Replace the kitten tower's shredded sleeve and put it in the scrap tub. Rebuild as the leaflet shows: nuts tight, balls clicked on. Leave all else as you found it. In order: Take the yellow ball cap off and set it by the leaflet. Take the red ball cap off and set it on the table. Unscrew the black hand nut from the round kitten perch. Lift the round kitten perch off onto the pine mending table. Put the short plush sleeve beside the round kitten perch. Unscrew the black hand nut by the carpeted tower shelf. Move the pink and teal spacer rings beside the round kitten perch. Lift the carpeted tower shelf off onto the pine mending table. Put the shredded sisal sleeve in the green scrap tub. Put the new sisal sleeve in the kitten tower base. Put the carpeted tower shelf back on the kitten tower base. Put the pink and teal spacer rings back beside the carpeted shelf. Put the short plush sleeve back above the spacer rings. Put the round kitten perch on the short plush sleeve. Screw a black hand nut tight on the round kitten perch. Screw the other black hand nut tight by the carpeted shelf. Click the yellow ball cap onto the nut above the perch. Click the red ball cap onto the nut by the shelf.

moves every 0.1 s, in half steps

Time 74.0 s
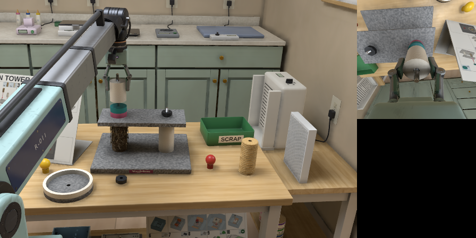C523 R452604560500600500400500497055e448553536

R500388500
R500384500
R499384498
R497392497
R489420482
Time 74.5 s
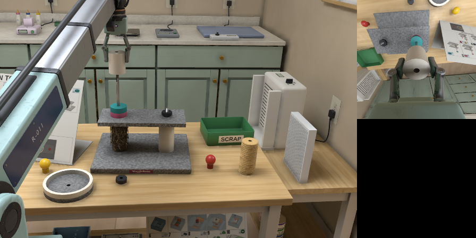C523 R452578560500600500400500497055e448530537

R480458464
R469506442
R461546428
R455574419
R454586417
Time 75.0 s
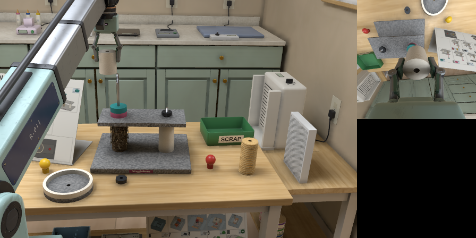C523 R446580548500600500400500497055e442532525

R457594421
R460596424
R459600428
R459600428
R462602430
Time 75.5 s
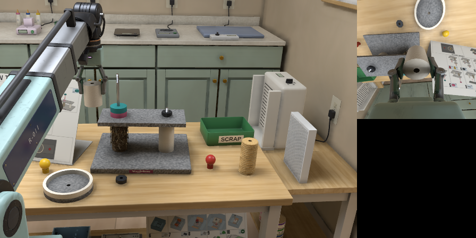C523 R436602531500600500400500497055e434552507

R462602430
R462602430
R462602430
R462602432
R462602432
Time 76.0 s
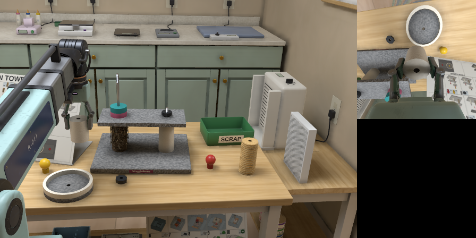C523 R428625515500600500400500497055e426572491

R463602434
R468602438
R474600453
R483594469
R491578484
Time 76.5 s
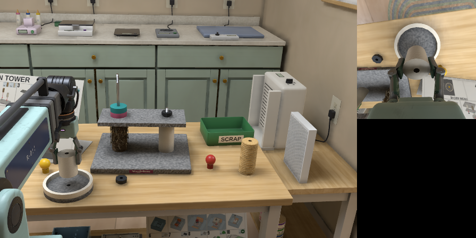C523 R421648503500600500400500497055e421591478

R498560492
R499536498
hold
hold
hold
R500500500500500500522
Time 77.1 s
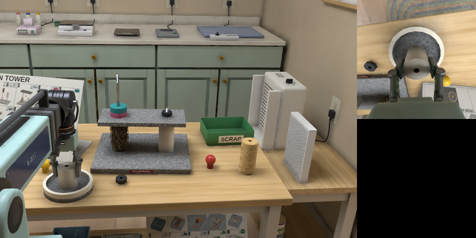C523 R421656502500600500400500497055e420598477

hold
hold
hold
hold
hold
R500488500
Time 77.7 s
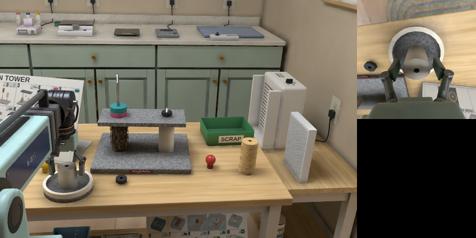C523 R421656502500600500400500497077e420598477

R500464500
R503436503
R508414506
R524406518500510500476
R546410537500528500500
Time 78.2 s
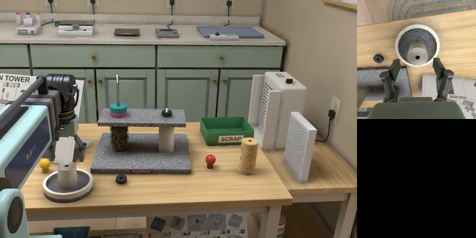C523 R422642504500600500400500498077e422587478

R568420556500548500500
R583430568498562501500
R591438574498572499500
R596446577499576498500
R596452577499580498500
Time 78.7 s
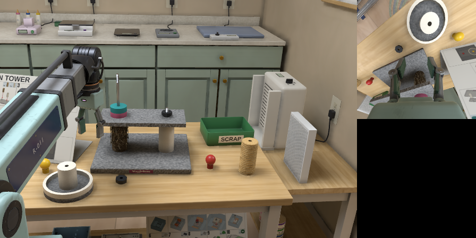C523 R440626518500600500410500543053e436573494

R599456578500584500500
R599462580500586500500
R601468580500586500500
R602474582499586498500
R604480581499586498500
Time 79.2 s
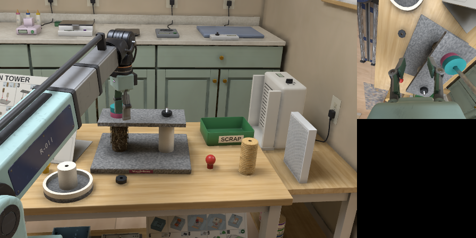C523 R462618536499600499455500589053e456566512

R604486583501584498500
R604494581502580499500
R602498582502576499500
R601504580500570500500
R588506571499558498500
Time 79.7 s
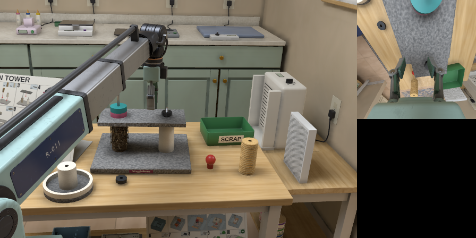C523 R485616554499600500515500599053e477564531

R569506555499542498500
R543504536502526499500
R523502516
hold
R501500502
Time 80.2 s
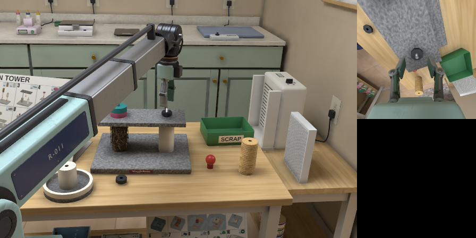C523 R495617562500600500535500594053e486564539

R498500501499500498500
hold
hold
R500500500
R500508500
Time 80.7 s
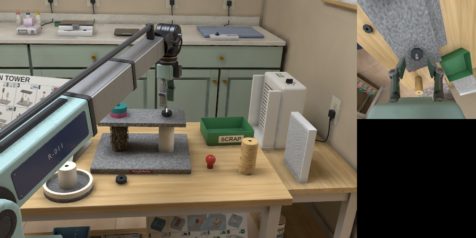C523 R495617562500600500535500594053e486564539

R500522500
R500534500
R500542500
R500540500
R500538500
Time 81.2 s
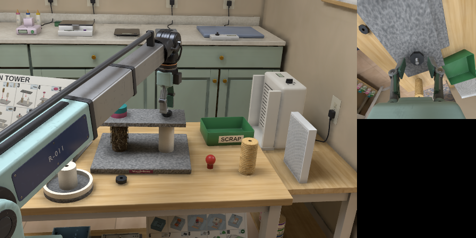C523 R495624562500600500535500594053e486570539

R500528500
R500516500
hold
hold
R500500500500500500460
R500500500500500500460
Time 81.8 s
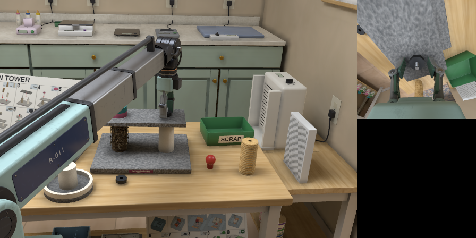C523 R495628562500600500535500594053e486574539

R500500500500500500460
R500500500500500500460
R499500498498500501465
hold
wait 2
R499500498498456501500
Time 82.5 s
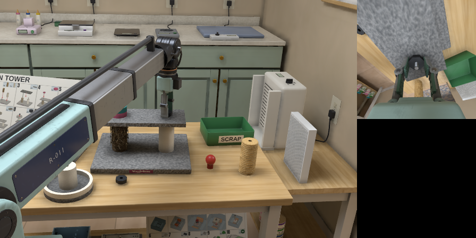C523 R495628562501600500534500594034e486574539

R499500498498410501500
R499500498498378501500
R499500498498370501500
R499500498498368501500
R499500498498368501500
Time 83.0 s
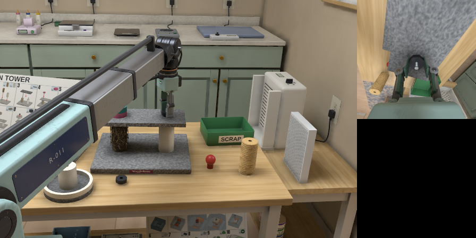C523 R495628562500600500447500585034e486574539

R499500498498368501500
R499500498498368501500
R499500498498368501500
R499500498500368500500
R499500498500368500500
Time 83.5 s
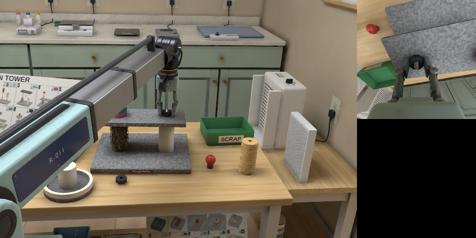C523 R495628562500600500400500500034e486574539

R499500498499368498500
R499500498499368498500
R499500498499368498500
R499500498499368498500
R499500498500368500500
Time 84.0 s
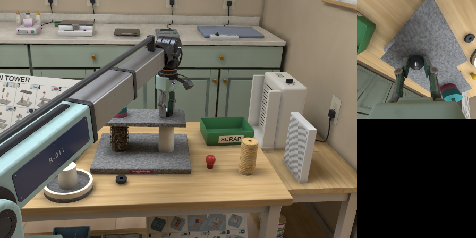C523 R495628562500600500446500416034e486573539

R500500500500368500500
R500500500500368500500
R500500500500370500500
R500500500502370499500
R500500500502370499500
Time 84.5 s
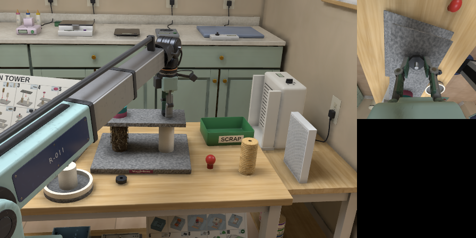C523 R495628562500600500542500409034e486573539

R500500500502376499500
R500500500500406500500
R500500500500442500511
hold
hold
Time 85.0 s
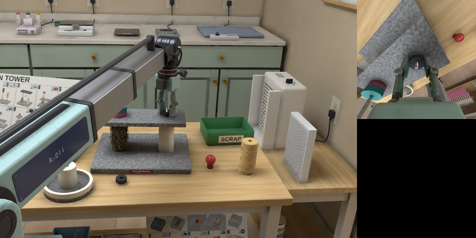C523 R495628562500600500583500445042e486573539

hold
hold
hold
R500500500500544500500
R500500500500586500500
R500500500500618500500
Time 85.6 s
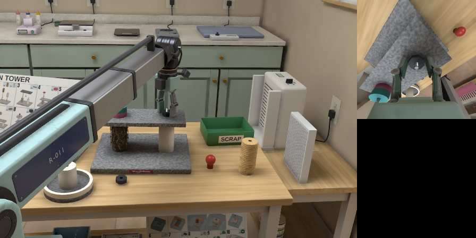C523 R495628562500600500569500428045e486573539

R500500500500626500500
R500500500500628500500
R500500500500626500500
R500500500500626500500
R500500500500626500500
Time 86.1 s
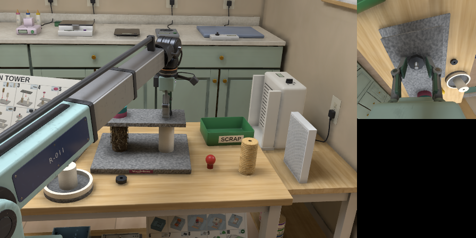C523 R495628562500600500479500402045e486573539

R500500500500628500500
R500500500500628500500
R500500500500628500500
R500500500500626500500
R500500500500626500500
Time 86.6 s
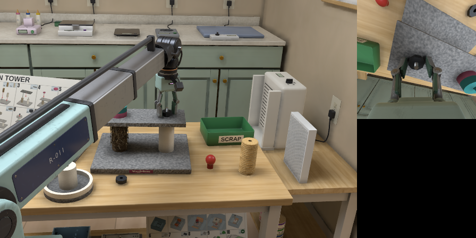C523 R495628562500600500407500463045e486573539

R500500500500628500500
R500500500500628500500
R500500500500628500500
R500500500498626501500
R500500500498626501500
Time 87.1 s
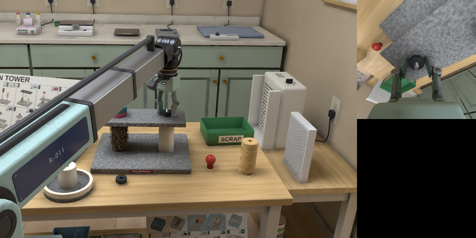C523 R495628562500600500418500557045e486573539

R500500500500626500500
R500500500500628500500
R500500500500628500500
R500500500500628500500
R500500500500628500500
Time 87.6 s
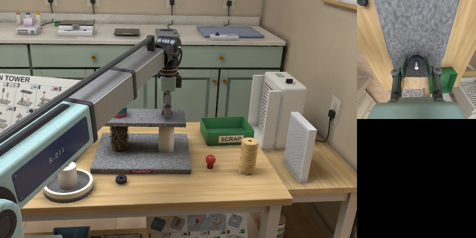C523 R495628562500600500502500600045e486573539

R500500500500626500500
R500500500500626500500
R500500500500626500500
R500500500500628500500
R500500500500620500500
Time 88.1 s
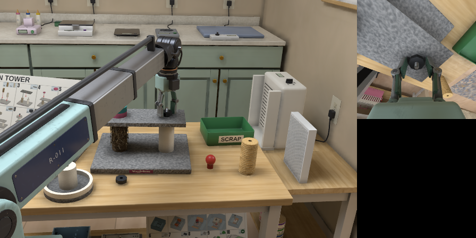C523 R495628562500600500584500555045e486573539

R500500500500584500500
R500500500500542500500
hold
R500500500500502500460
R500500500500500500460
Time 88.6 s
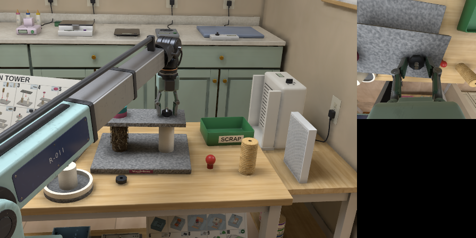C523 R495628562500600500598500520045e486573539

R500500500500500500460
R500500500500500500462
hold
hold
R500500500500454500500
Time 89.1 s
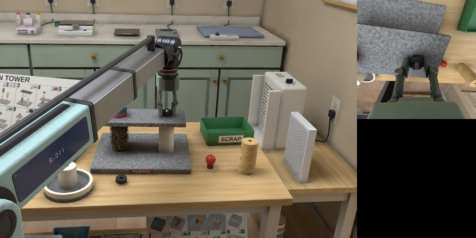C523 R495628562500600500598500521034e486573539

R500500500500406500500
R500500500500372500500
R500500500500366500500
R500500500500366500500
R500500500500364500500
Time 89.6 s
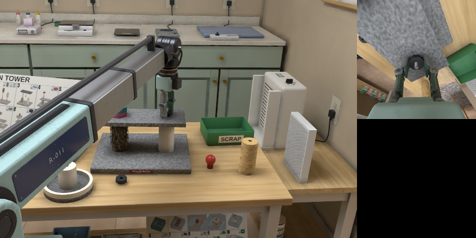C523 R495628562500600500540500592034e486573539

R500500500500364500500
R500500500500364500500
R500500500500364500500
R500498500500364500500
R500498500500364500500
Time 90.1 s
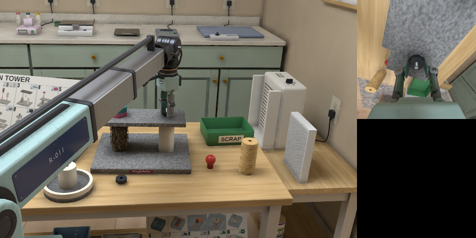C523 R495627562500600500440500580034e486573539

R500498500500366500500
R500500500500366500500
R500500500500364500500
R500498500500364500500
R500498500500364500500
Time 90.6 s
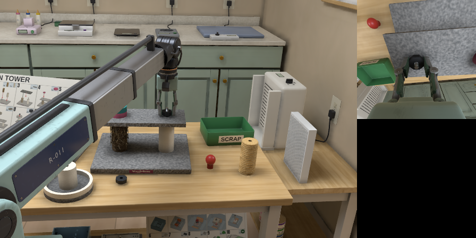C523 R495627562500600500401500489034e486573539

R500498500500364500500
R500498500500364500500
R500498500500364500500
R500498500500364500500
R500498500500366500500
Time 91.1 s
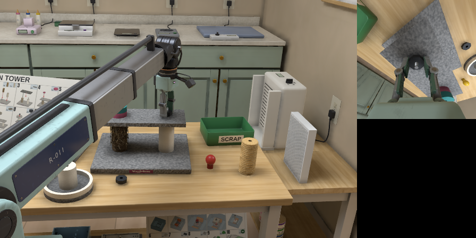C523 R495627562500600500460500408034e486573539

R500498500500366500500
R500498500500364500500
R500498500500364500500
R500498500500364500500
R500500500500370500500
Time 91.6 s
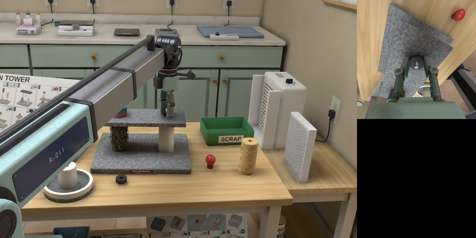C523 R495627562500600500559500419034e486573539

R500500500500404500500
R500500500500442500511
R500500500500474500500
hold
hold
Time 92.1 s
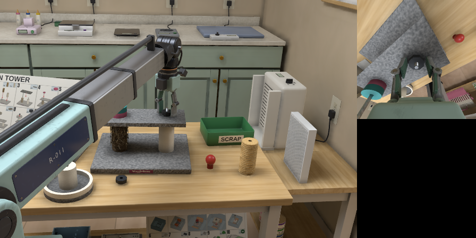C523 R495627562500600500584500445045e486573539

hold
hold
R500500500500544500500
R500500500500588500500
R500500500500620500500
R500500500500626500500
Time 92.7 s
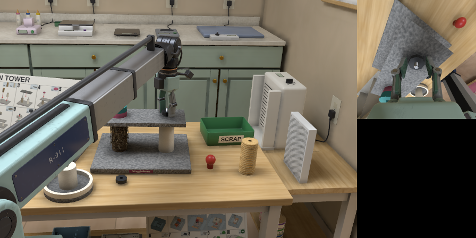C523 R495627562500600500554500416045e486573539

R500500500500626500500
R500500500500626500500
R500500500500628500500
R500500500500628500500
R500500500498628501500
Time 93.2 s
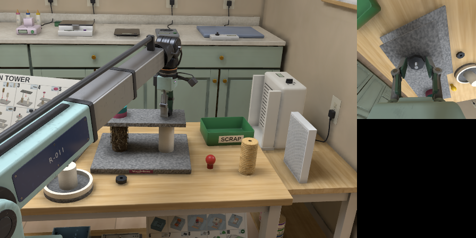C523 R495627562500600500460500408045e486573539

R500500500498626501500
R500500500500626500500
R500500500500626500500
R500500500500628500500
R500500500500628500500
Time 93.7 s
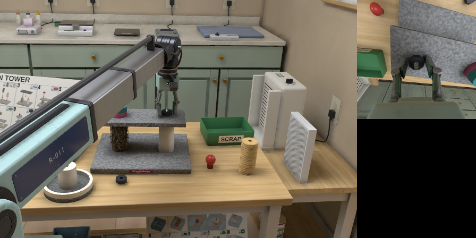C523 R495627562500600500402500482045e486573539

R500500500500628500500
R500500500500626500500
R500500500500626500500
R500500500500628500500
R500500500500628500500
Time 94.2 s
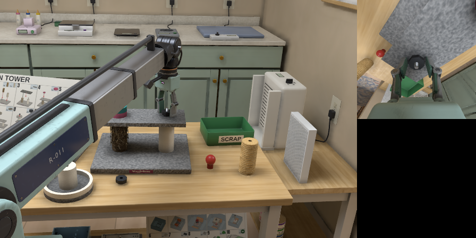C523 R495627562500600500430500572045e486573539

R500500500500628500500
R500500500500626500500
R500500500500626500500
R500500500500628500500
R500500500500628500500
